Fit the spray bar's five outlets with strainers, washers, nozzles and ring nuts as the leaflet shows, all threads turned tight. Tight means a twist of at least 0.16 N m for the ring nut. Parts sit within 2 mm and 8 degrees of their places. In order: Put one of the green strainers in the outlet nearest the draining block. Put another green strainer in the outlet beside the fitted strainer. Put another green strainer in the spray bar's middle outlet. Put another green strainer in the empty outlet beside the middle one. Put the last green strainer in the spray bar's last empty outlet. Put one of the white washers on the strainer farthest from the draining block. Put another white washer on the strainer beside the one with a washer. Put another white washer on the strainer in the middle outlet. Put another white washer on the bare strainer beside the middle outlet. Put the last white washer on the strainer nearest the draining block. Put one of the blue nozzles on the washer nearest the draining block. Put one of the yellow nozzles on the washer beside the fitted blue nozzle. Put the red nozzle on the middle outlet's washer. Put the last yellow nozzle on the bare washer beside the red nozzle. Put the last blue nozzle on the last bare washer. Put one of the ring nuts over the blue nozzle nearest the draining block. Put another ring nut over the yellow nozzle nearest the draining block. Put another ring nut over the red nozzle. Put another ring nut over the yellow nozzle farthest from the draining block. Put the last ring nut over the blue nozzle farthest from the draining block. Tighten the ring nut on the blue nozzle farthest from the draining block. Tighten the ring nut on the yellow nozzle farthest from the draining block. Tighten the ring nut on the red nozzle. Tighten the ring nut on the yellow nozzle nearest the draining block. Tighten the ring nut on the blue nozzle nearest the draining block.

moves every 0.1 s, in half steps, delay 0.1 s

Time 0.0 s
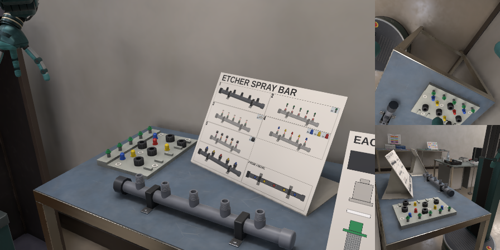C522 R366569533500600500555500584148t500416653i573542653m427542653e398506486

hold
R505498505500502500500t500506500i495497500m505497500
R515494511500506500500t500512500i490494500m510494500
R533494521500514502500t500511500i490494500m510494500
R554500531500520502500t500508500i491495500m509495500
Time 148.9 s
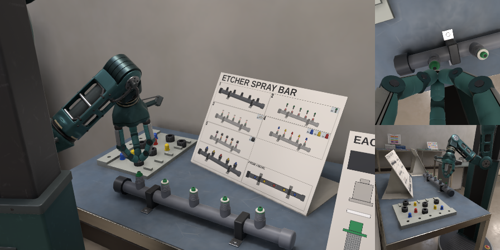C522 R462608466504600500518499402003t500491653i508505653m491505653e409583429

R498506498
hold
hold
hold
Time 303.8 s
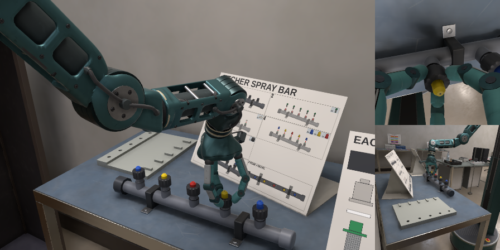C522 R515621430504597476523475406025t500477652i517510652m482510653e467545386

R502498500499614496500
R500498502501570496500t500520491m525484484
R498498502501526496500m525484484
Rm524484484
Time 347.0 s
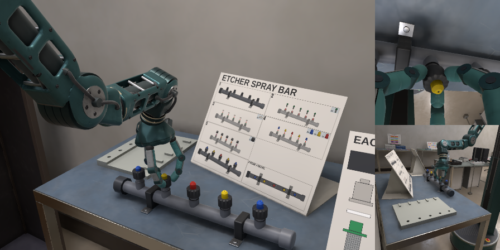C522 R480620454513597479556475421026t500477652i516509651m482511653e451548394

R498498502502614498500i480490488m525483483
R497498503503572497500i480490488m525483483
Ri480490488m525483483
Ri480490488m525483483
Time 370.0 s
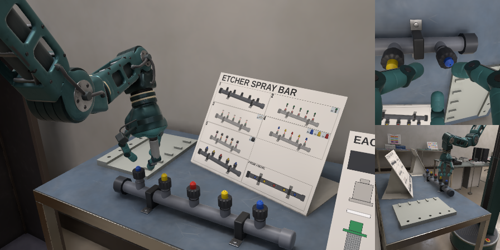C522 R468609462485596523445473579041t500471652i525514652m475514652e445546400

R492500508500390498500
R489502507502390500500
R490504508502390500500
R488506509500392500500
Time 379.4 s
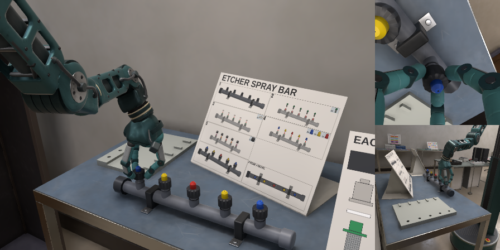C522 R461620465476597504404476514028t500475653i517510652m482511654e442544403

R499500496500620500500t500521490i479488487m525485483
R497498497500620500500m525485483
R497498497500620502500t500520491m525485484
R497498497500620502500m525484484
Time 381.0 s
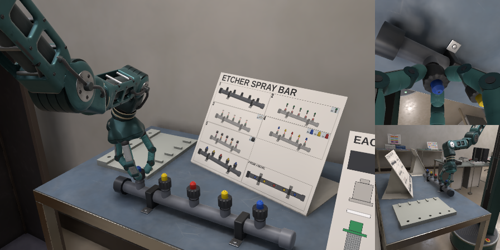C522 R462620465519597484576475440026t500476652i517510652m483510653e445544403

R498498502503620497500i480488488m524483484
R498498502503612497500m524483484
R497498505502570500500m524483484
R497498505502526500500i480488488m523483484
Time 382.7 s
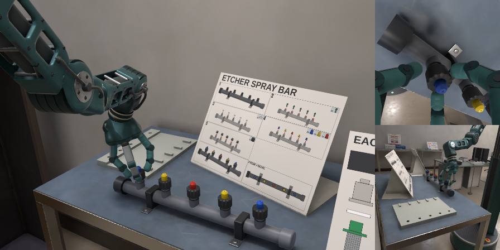C522 R461620465523597491590475463040t500469653i524514652m476514653e445544403

R502500498498382500500t500501500m500500499
R502500498498382500500
R502498498500382500500
R500500498500380500500
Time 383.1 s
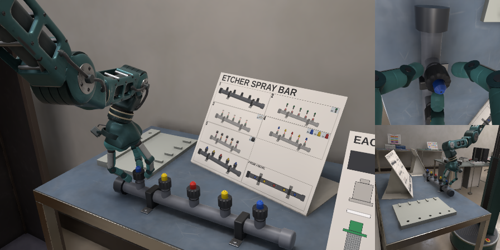C522 R461620465520597514579475556041t500471652i525514653m475514652e445541406

R502500498498380500500
R502500500498382500500
R502500500500382500500
R502498502500380500500
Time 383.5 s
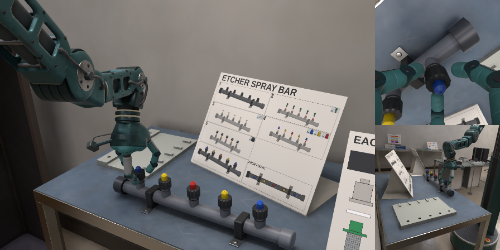C522 R461620465501597524507476597041t500471652i525514653m475514652e445540408

R502500502500380500500
R502500502500380498500
R502500502500380498500
R500500502500382500500
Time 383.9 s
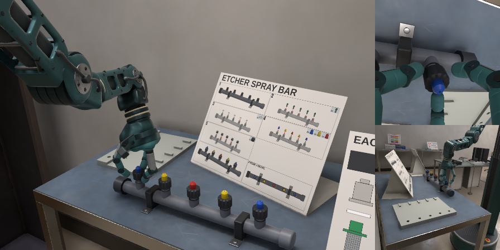C522 R462620465482597517429475566041t500471652i525514653m475514652e443542406

R500500502500382500500
R500500502500382500500
R500500502500380500500
R498500502502380500500
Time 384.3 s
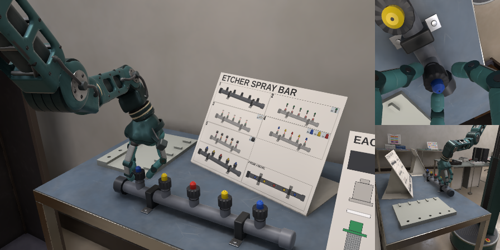C522 R461620466476597496404475486041t500471652i525514653m475514652e442544404

R498500502502382500500
R498500502502390500500
R500500502502430500500
R502500500500474500500
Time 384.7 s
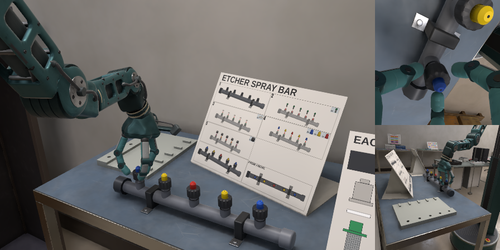C522 R461620466487597479448476418041t500471652i525514653m475514652e442546401

hold
hold
Rt500503500i497498500m502499500
R500500500500512500500t500505500i495497500m504498500
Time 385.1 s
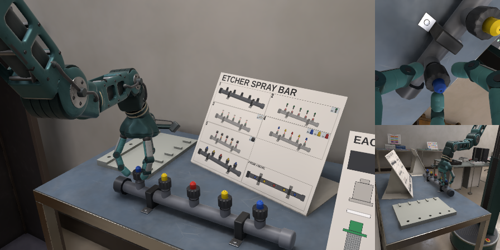C522 R461620466490597478458476413041t500471652i525514653m475514652e443546401

R502500498500552500500t500505500
R501500496500594500500t500505500i495497499m504498500
R501500496500616500500t500500499i495497500m504498501
R501502496500620500500t500500499i495497500
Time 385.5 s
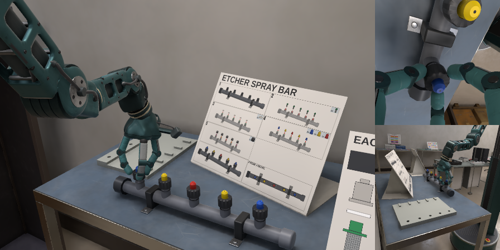C522 R461620466480597486423476442031t500475653i520511653m479512652e442546401

R499500496500620500500i500500499m504497500
R499500496500620498500t500506499i494497497m506497497
R499500496498620498500t500514495i486492492m515491491
R497500497498620500500t500520491i478487487m523487485
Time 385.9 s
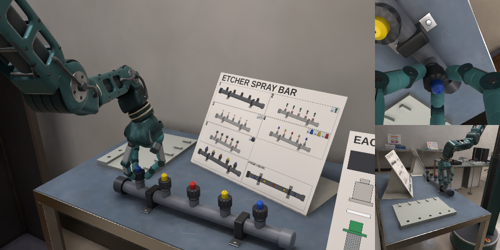C522 R461620465477597507406476524028t500476652i517510652m481511653e442544403

R497500497500620500500t500520490i478487486m524486484
R497500497500618500500t500520491m524486485
R495498497500620500500
R496498499500620502500t500519492
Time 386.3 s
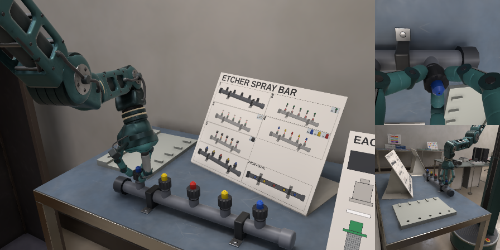C522 R461621465491597523459475588025t500477652i516509652m481511652e443542406

R496498499500620502500
R496498499500618502500
R496498499500618502500
R496498501500620502500
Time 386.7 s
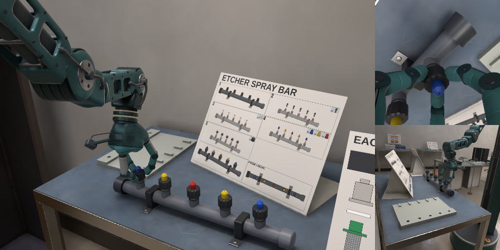C522 R461621466511597522543475587025t500477652i516509652m481511652e445540408

R496498501500620500500
R496498501502620500500
R496500501504620499500
R496500501504620499500
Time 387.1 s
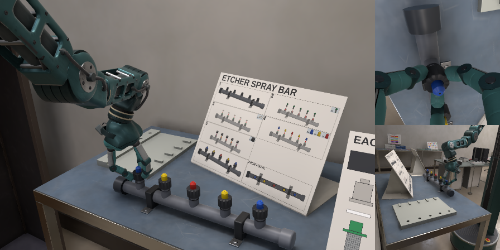C522 R462621466524597504594475522025t500477652i517510652m482511652e446541407

R498498502502620500500
R498498502502620500500
R498500502502622500500
R498500502502620498500
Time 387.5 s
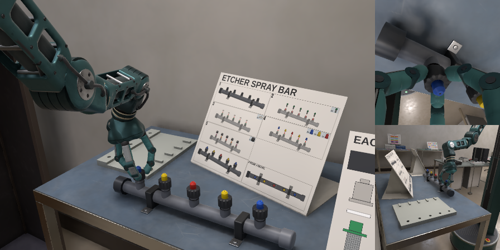C522 R462621466519597484576475440025t500477652i517510652m482511652e445543404

R500498500502620498500
R500498500503612497500
R498500502502570498500
R497498503502526498500
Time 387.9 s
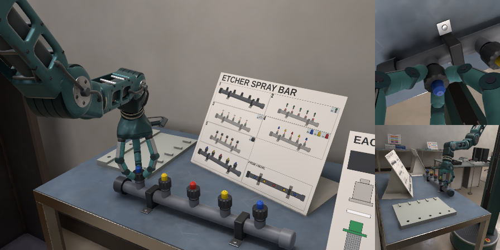C522 R462621465501597476508476403025t500477652i517510652m482510652e444546401

hold
hold
R497498503500498498500t500514494i483490491m518489490
R497498503500488498500t500505498i494497497m506496497
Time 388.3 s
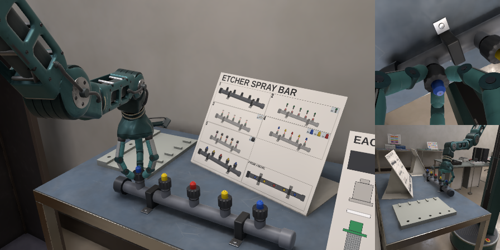C522 R462621465500597476503476403025t500477652i517510652m482510652e443546401

R494498501500446500500t500499500i501500500m499500500
R494498501500404500500t500499500
R494500501500384500500t500499500i500500499m498501500
R496500501500380500500t500498500i500500499m497501500
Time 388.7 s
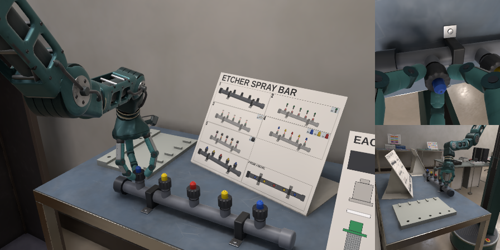C522 R461621465512597478547475415030t500475652i520512653m481511652e444545401

R498498500500380502500t500495500i504502499m495503500
R498498498500380502500t500496500i504502499m495503500
R500500498500382502500t500498500i505503500
R501500496500380500500i502501500
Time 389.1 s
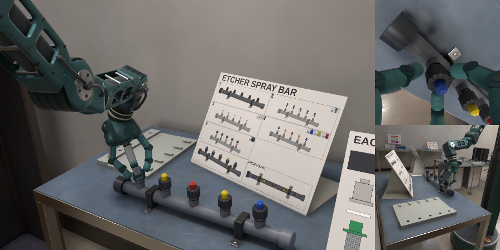C522 R461621465524597496596475484040t500471652i524514652m476514652e445543404

R503500495500380500500i501500501
R502500498498382500500
R502498500498382500500
R502498498498380500500
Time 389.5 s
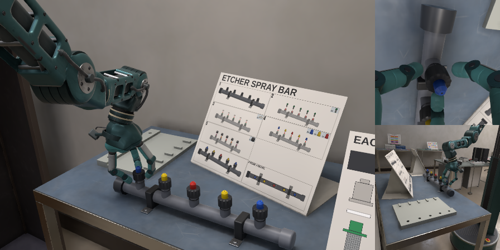C522 R461621465519597516573475564042t500471652i526515653m475514652e445541406

R502500498500382500500
R502500500500382500500
R502500500500380500500
R502498502498380500500
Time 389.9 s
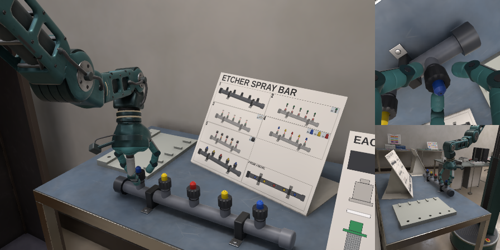C522 R462621465499597525496475597042t500471652i525515653m475514652e445541407

R502500502498382500500
R500500502500382500500
R500500502500380500500
R500500502500380500500
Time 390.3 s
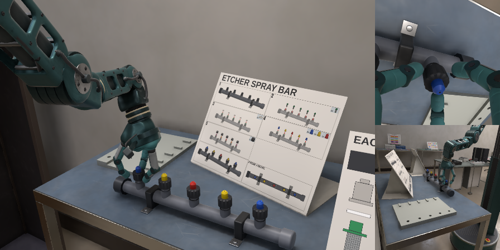C522 R461621465480597514422475558042t500471652i525515653m475514652e443542407

R502500502502382500500
R500500502502382500500
R500500502502380500500
R498500502502380500500
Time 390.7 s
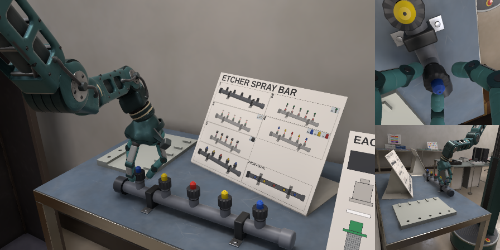C522 R461621466475597496404475486042t500471652i525515653m475514652e442544404

R498502502500380500500
R498500502500390500500
R500498502502430500500
R502500500
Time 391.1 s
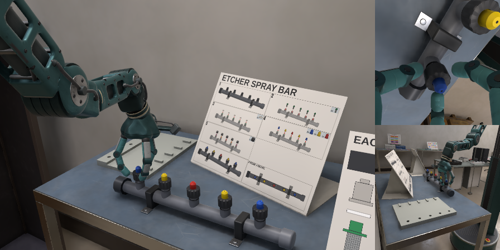C522 R461621466488597478454475415042t500471652i525515653m475514652e443545402

hold
R500500500500500500500
R500500500
Rt500503500i497498500m502499500
R500500498500502500500t500505500i495497500m504498500
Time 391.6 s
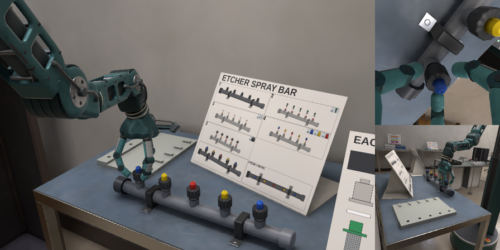C522 R461621466490597478458476412042t500471652i525515653m475514652e443546401

R500500498500512500500t500505500i495497500m504498500
R502500498500552500500t500505500i495497500m504498500
R501500496500596500500t500502500i495497500m504498500
R501500496500616500500t500499500i495497500m504498500
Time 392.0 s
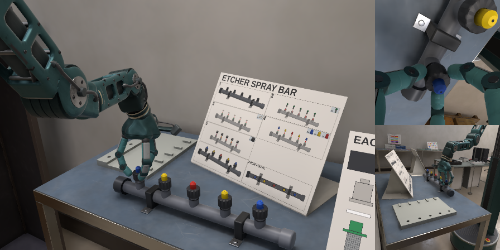C522 R461621466484597482436476427031t500476653i520511653m479512652e442546401

R501500496500618500500t500500499i499500499m504498500
R499500496500620500500t500503499i497498498m501499499
R499502496498620498500t500513496i486492493m512493494
R499502496498620498500t500522491i476486486m523486486
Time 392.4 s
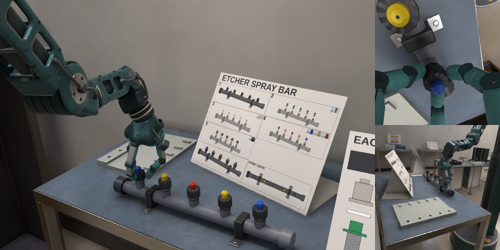C522 R461621465475597501403475503029t500474653i518510653m481511653e442545403

R497500497500620500500t500527486i470483479m530482479
R498500498500620500500i471483480
R498500498498620500500i472484481m530482479
R498498498500620502500t500525487m530482479
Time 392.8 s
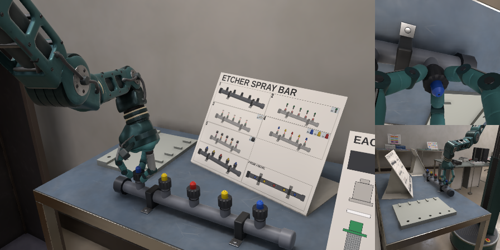C522 R461621465484597518433476570025t500477652i516509652m481511652e443542406

R498498498500620502500m530482479
R498498498500620500500
R496498499500620500500
R496498499500618502500
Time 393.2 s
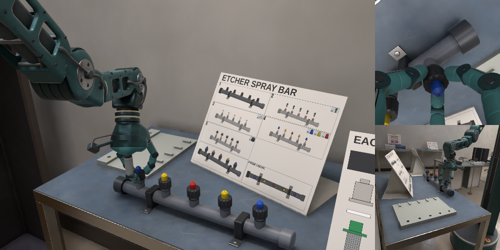C522 R461621466507597523523476594025t500477652i516509652m481511652e444540408

R498498498502618502500
R496498499502620502500
R496498499502620500500m530481478
R496498501502620500500
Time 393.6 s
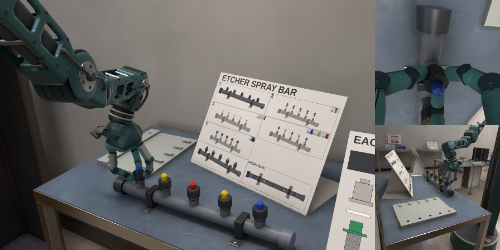C522 R461621466522597510587475542025t500477652i516509652m481511652e445541407

R496498501502622500500
R496498501502620500500i472484481m530481479
R498498500502620500500m530481479
R500498502504622499500t500523488i471484480m530481478
